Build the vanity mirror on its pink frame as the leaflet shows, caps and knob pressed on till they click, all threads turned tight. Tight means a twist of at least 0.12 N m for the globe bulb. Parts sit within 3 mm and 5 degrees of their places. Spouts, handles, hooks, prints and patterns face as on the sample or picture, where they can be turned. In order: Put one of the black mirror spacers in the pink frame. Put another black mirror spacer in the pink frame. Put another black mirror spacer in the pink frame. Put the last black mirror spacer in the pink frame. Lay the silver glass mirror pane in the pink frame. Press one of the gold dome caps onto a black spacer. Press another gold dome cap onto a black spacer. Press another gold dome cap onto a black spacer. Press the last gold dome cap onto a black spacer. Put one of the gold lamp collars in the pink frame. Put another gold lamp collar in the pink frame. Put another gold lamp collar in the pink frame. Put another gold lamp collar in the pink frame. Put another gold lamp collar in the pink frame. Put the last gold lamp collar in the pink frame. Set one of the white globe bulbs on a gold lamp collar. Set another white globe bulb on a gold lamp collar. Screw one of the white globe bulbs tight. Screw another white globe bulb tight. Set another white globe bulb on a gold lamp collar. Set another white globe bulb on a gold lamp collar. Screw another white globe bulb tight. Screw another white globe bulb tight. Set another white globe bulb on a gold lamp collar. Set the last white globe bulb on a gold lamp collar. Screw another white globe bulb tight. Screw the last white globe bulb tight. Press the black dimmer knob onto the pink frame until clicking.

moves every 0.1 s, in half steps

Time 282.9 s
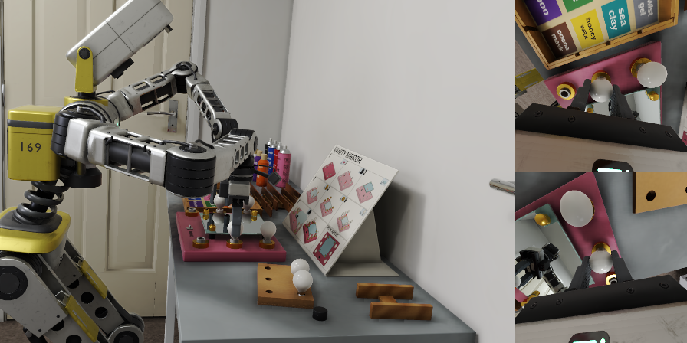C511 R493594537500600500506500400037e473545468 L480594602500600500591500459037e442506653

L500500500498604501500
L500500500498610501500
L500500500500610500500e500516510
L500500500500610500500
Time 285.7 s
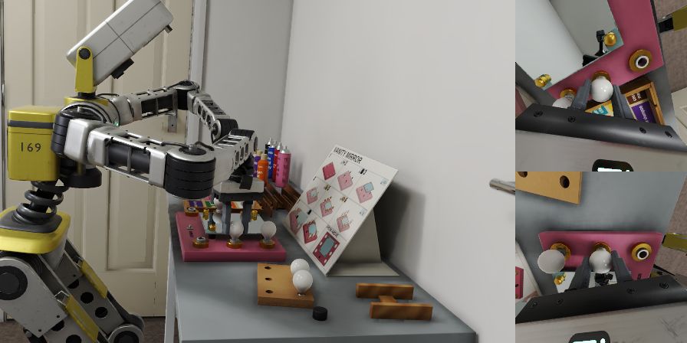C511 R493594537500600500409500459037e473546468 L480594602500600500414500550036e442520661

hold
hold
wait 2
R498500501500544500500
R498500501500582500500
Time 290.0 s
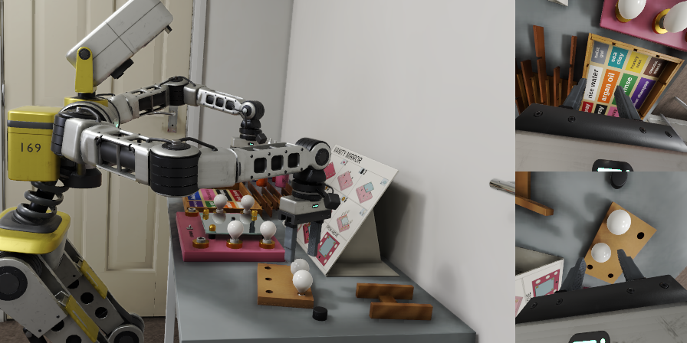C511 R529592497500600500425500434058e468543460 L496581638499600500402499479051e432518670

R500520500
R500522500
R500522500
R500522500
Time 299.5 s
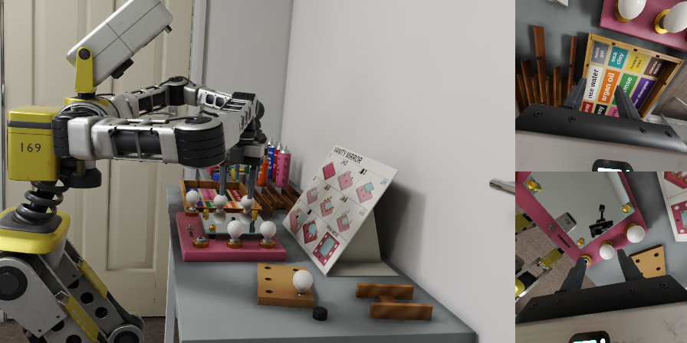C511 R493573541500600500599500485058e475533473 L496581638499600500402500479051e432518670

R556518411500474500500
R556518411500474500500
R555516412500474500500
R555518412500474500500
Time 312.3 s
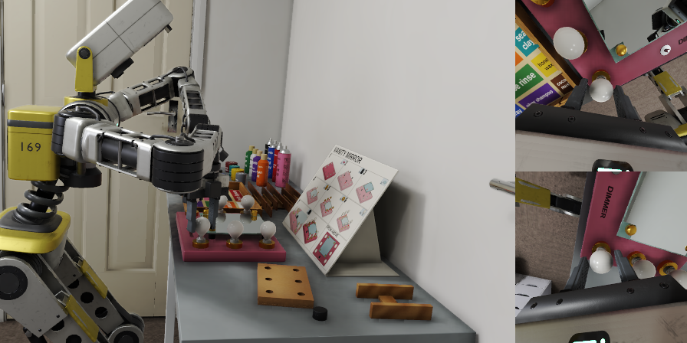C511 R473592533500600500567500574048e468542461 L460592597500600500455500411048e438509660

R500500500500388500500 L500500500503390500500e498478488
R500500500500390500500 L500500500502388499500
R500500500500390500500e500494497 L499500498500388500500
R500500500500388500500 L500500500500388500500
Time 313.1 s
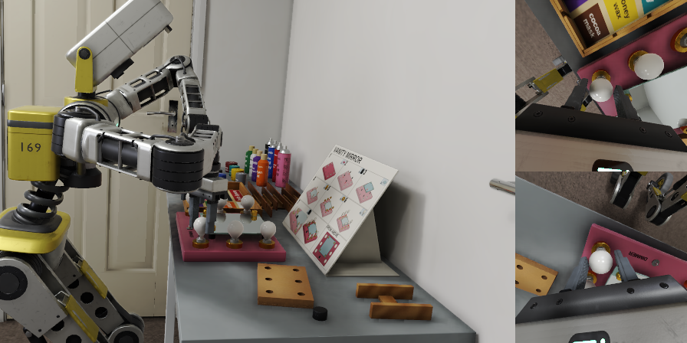C511 R473592533500600500427500569048e468542461 L460592597500600500588500453048e437501655

R500500500500396500500 L500500500500404500500
R500500500500434500500 L500500500500440500500
R500500500500476500500
hold
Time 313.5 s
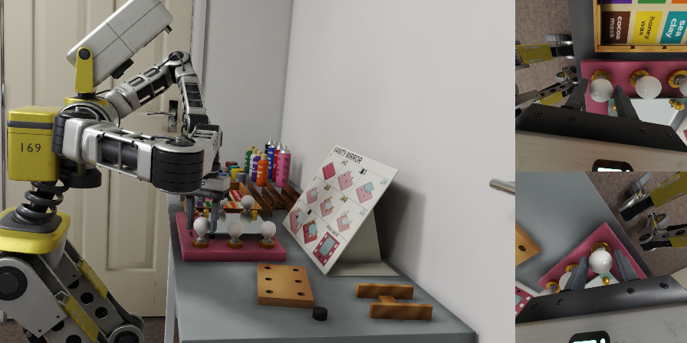C511 R473592533500600500403500525048e469542461 L460592597500600500600500497048e436498653

hold
R500500500500544500488 L500500500500538500488
R500500500500588500500e500494500 L500500500500578500500
R500500500500608500500 L500500500500598500500
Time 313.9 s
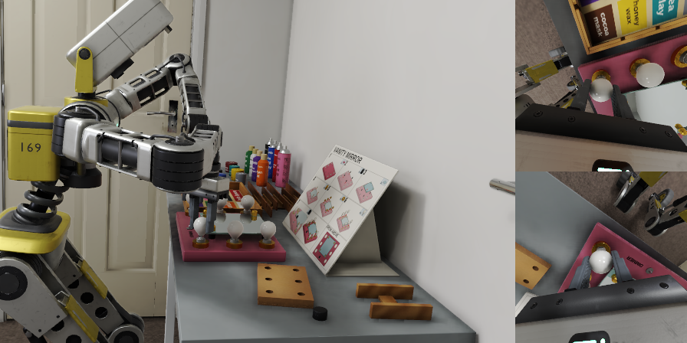C511 R474592533500600500416500554037e468542461 L460592597500600500595500469037e437500654

R500500500500610500500 L500500500500606500497
R500500500500610500500 L500500500498610501500
R500500500500612500500 L500500500498612501500e502518512
R500500500500612500500 L500500500500612500496
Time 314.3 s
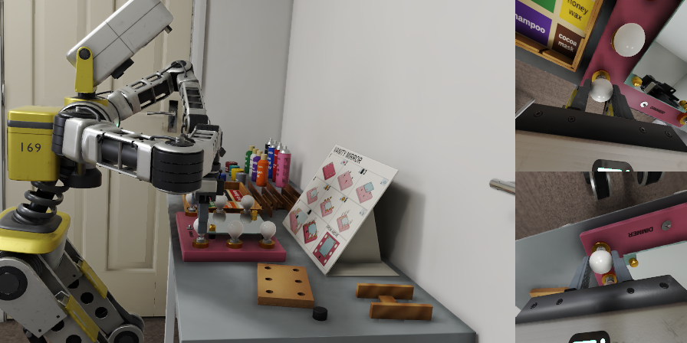C511 R473592533500600500483500598037e468542461 L460592597500600500544500410037e437505658

R500500500500612500500e500498500 L500500500500612500508
R500500500500612500500 L500500500500612500500
R500500500500610500500 L500500500500610500500
R500500500500610500500e500496497 L500500500498610501500
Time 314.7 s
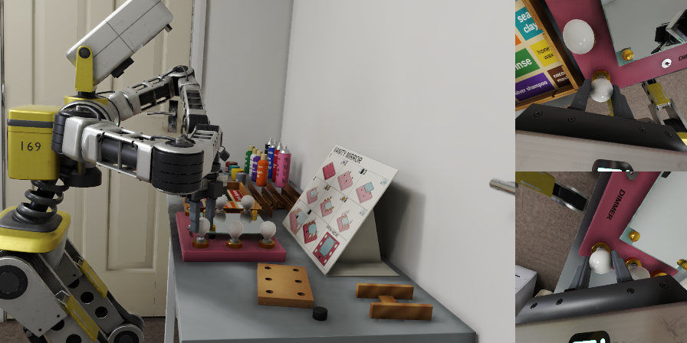C511 R474593533500600500569500573037e468542461 L460592597500600500454500411037e438509660

R500500500500612500500 L500500500500612500500e499514506
R500500500500612500500 L500500500500612500500
R500500500500612500500 L500500500498610501500
R500500500500610500500 L500500500498610501500e501514507
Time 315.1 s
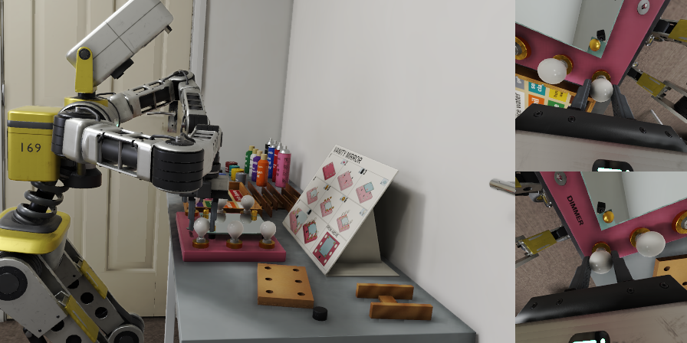C511 R474593533500600500600500498037e468542461 L460592597500600500403500474037e438512661

R500500500500610500500 L500500500498612501500
R499500498500612500500 L500500500498612501500
R499500498500612500500 L500500500500612500500e503512503
R499500498500612500500 L500500500500610500500
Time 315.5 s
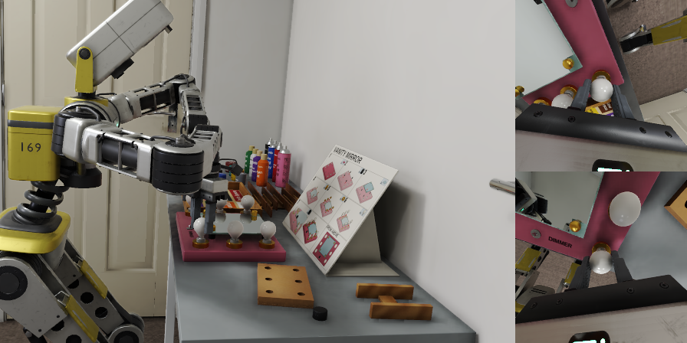C511 R474593533500600500573500432037e468542461 L460592597500600500411500545037e439515663

R500500500500612500500 L500500500501610502500
R500500500498610501500e501496502 L500500500501612502500e503510500
R500500500500610500500 L500500500500612500500
R499500498500612500500 L500500500500610500500
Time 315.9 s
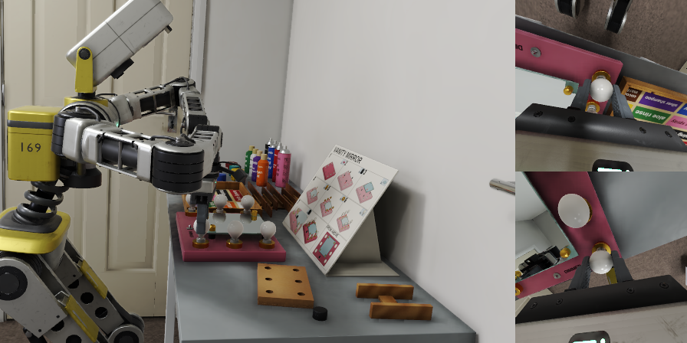C511 R474593533500600500489500401037e468542461 L460593597500600500483500599037e439518664

R500500500500612500500 L500500500501612502500e503506500
R498500501500610500500 L500500500501612502500
R498500501500610500500 L500500500500610500500
R498500501500610500500 L500500500500602500500e500504503
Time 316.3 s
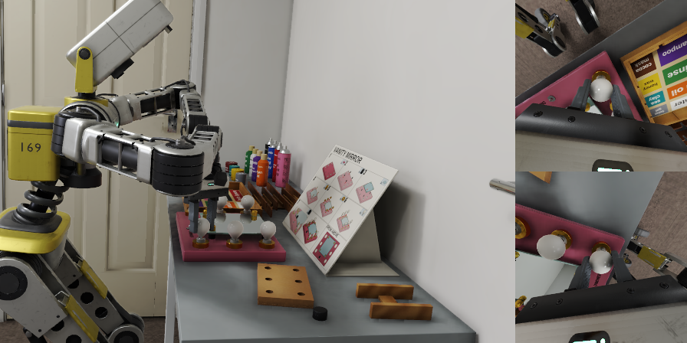C511 R474593533500600500420500441037e468543461 L460593597500600500561500580037e439520664

R498500501500600500500 L500500500500590500500
R498500501500562500500e501494502 L500500500500554500500
L500500500500520500500
hold
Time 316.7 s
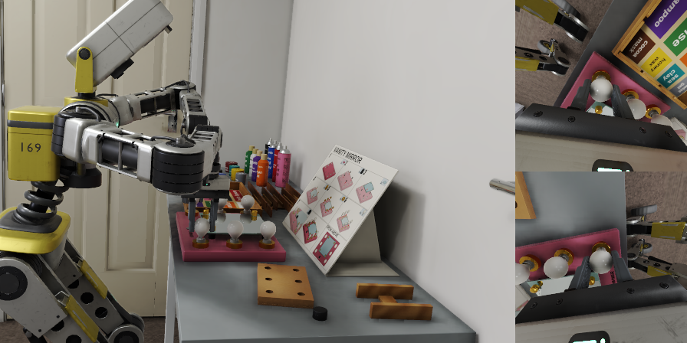C511 R474593533500600500403500475037e469542461 L460593597500600500583500555037e439521664

R500500500501500502500
hold
hold
R498500501500456500511 L500500500500482500511
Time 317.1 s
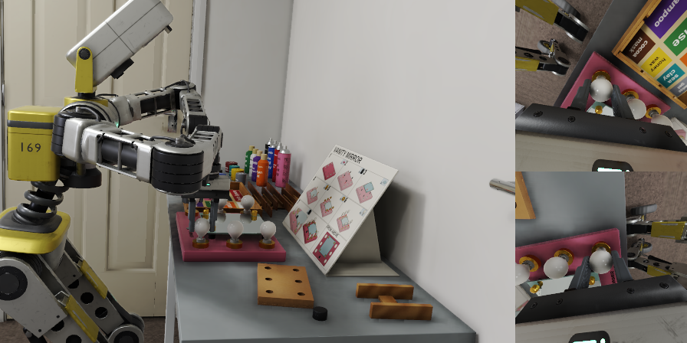C511 R474593533500600500403500475037e468542461 L460593597500600500583500555037e439521664

R498500501500412500500 L500500500500460500500
R500500500500392500500 L500500500500438500500
R502500499500390500500 L500500500500424500500
R500500500500390500500 L500500500500416500500e499488496
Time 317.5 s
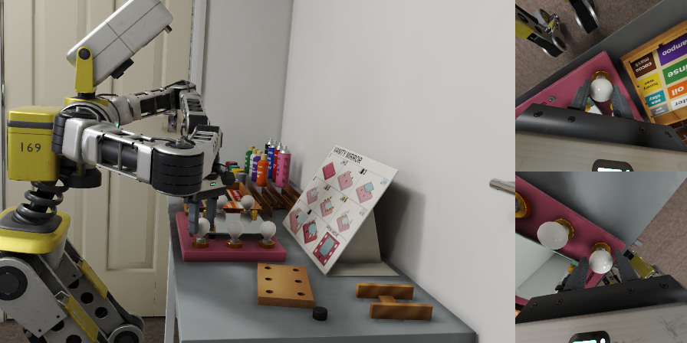C511 R474593533500600500444500417048e468543461 L460593597500600500553500584037e439520664

R500500500500390500500e500496500 L500500500500414500500
R500500500500388500500 L500500500500414500500
R500500500500388500500 L500500500500414500500
R500500500500388500500 L500500500500414500500
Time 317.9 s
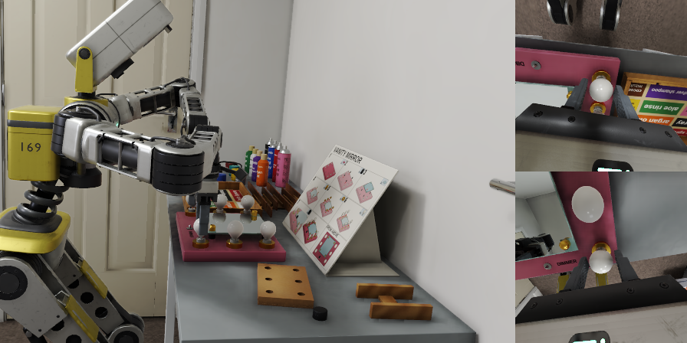C511 R474593533500600500524500403048e469543461 L460593597500600500492500600048e439518664

R500500500500390500500e499494498 L500500500500414500500e499490496
R500500500501390502500 L500500500500414500500
R500500500501388502500 L500500500500414500500
R500500500500388500500 L500500500500414500500
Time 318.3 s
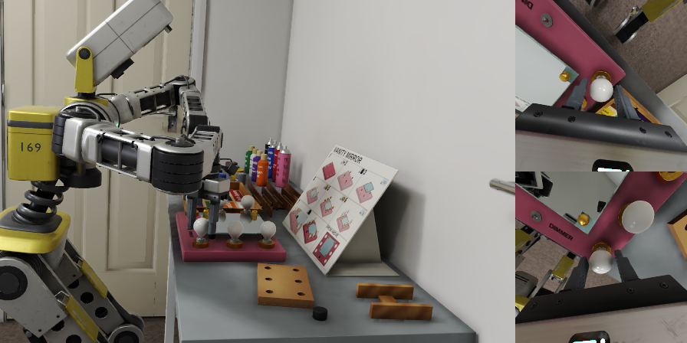C511 R473593533499600500588501452048e468542461 L460593597500600500434500575048e439517663

R500500500500388500500 L500500500500414500500e499490496
R500500500500390500500 L500500500500412500500
R500500500500390500500e500492497 L500500500500412500500
R500500500500388500500 L500500500500414500500e499486493
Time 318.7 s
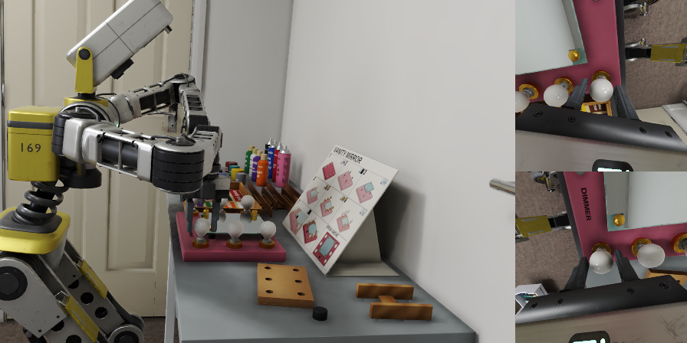C511 R473593533500600500595500532048e469542461 L460593597500600500402500519048e439515662

R500498500500388500500 L500500500500414500500
R500500500500390500500 L500500500500414500500
R500500500500390500500 L500500500500414500500
R500500500500388500500 L500500500500414500500e499486493
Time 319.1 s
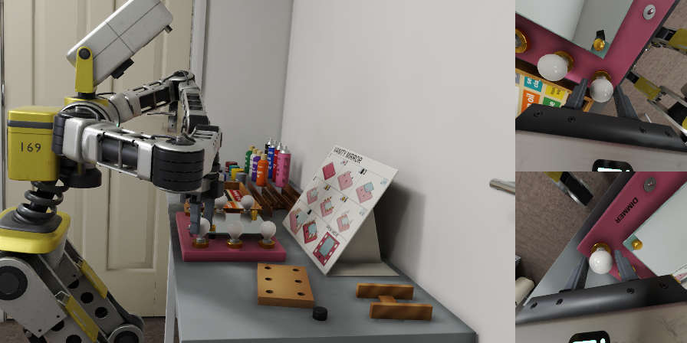C511 R473593533500600500531500595048e469542461 L460593597500600500414500449048e438513662

R500500500501388502500 L500500500501414502500
R500500500501388502500 L500500500501414502500
R502500499500390500500 L500500500502414499500
R500500500500390500500 L500498500502414499500e497484493
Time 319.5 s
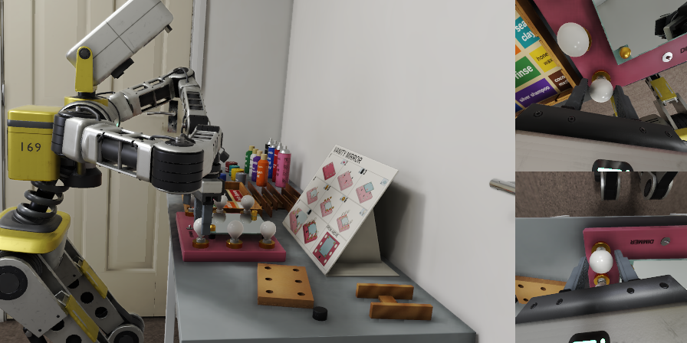C511 R474593533500600500460500591048e468542461 L460593597500600500454500411048e438510660

R500500500500388500500e501492502 L500498500500418500500
R500500500500390500500 L500500500500432500500
R500500500500402500500 L500500500500450500500
R500500500500438500500 L500500500500474500500
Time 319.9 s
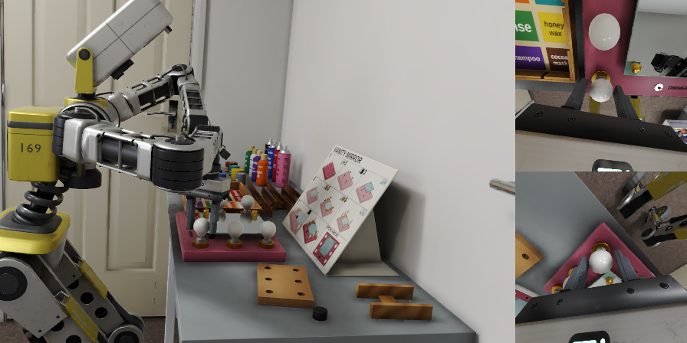C511 R474593533500600500405500530048e468541461 L460593597499600500506500400048e438508659

L500500500
hold
L500500500500500500500
hold
R500500500500508500488 L500500500500502500488
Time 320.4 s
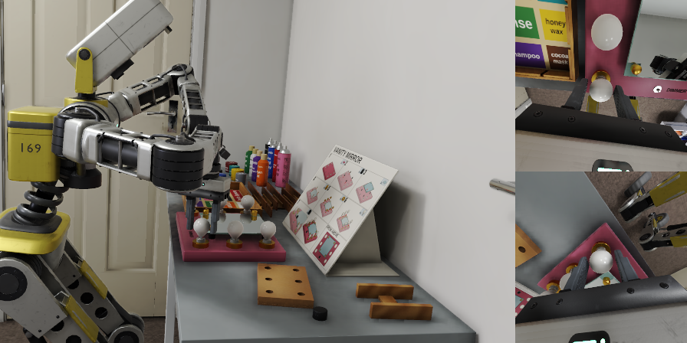C511 R474593533500600500403500526048e469541461 L460593597500600500507500400048e438507659

R500500500500544500500 L500500500500518500500
R500500500500582500500 L500500500500538500500
R500500500500602500497 L500500500500560500497
R500500500500610500500 L500500500500578500500e503506503
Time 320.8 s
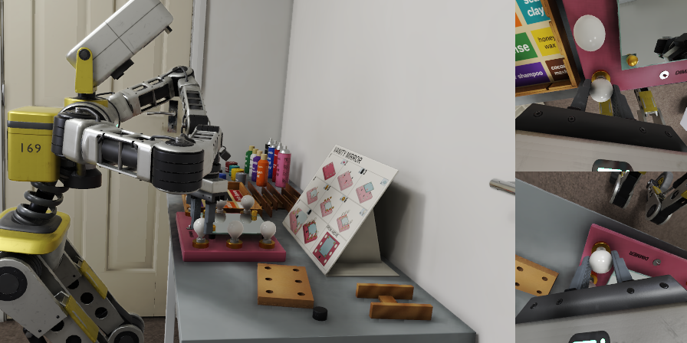C511 R474593533500600500436500577037e468542461 L460593597500600500473500404036e438509660

R500500500500612500500 L500500500500586500500
R500500500500612500500 L500500500500588500496
R500500500500612500500e500494500 L500500500500588500508
R500500500500610500500 L500500500500586500500
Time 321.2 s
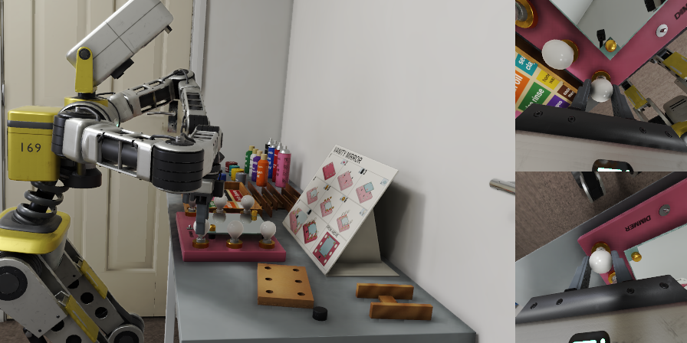C511 R474593533500600500504500600037e468542461 L460593597500600500425500434036e438511661

R500500500500610500500 L500500500500586500500e501508504
R500500500500612500500 L500500500498588501500
R500500500500612500500 L500500500498588501500
R500500500500612500500 L500500500500586500500e501508504
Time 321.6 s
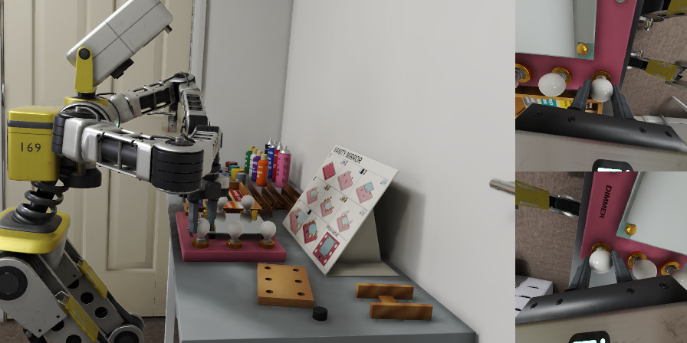C511 R474593533500600500583500556037e468542461 L460593597500600500400500501037e439514662

R500500500500612500500 L500500500500586500500
R500500500500610500500 L500500500500588500500
R500500500498610501500 L500500500498588501500e500508503
R500500500498612501500 L500500500500588500500
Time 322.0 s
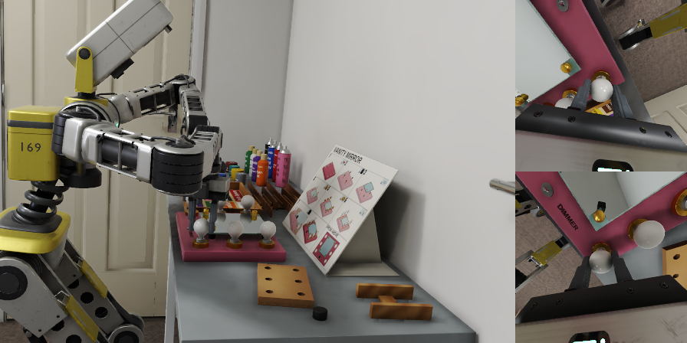C511 R474593533500600500597500477037e468543461 L460593597500600500421500561037e439516663

R500500500500612500500e500496500 L500500500500586500500
R500500500500610500500 L500500500500586500500
R500500500500610500500 L500500500500588500500
R500500500500612500500 L500500500500588500500
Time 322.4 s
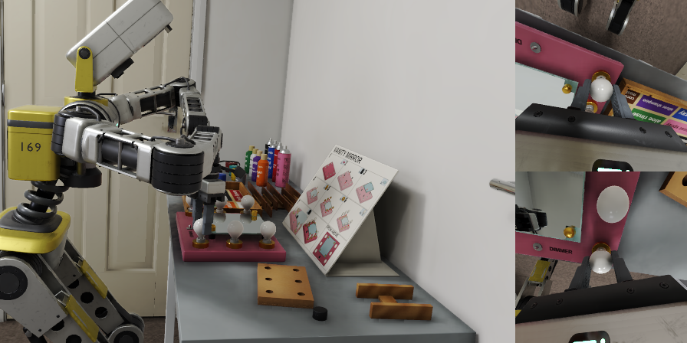C511 R474593533500600500549500413037e468543461 L460593597500600500474500597037e439518663

R500500500500612500500 L500500500500588500500e500504500
R500500500500612500500e500500500 L500500500500588500500
R500500500500612500500 L500500500500586500500
R500500500500610500500 L500500500500586500500
